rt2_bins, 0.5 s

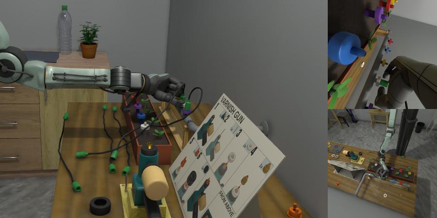R 442 661 144, 70 61 -36, -63 77 9, 17, tips 21 32 128, 23 82 130, 8 53 83, -13 49 75. Base. Camera 1332 -272 564, -69 64 -33, 66 74 7

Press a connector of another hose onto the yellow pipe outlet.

0 113 114 141 128 128 128 220 128 128 128 128 127 128 128 127 131 128 128 130 128 128 128
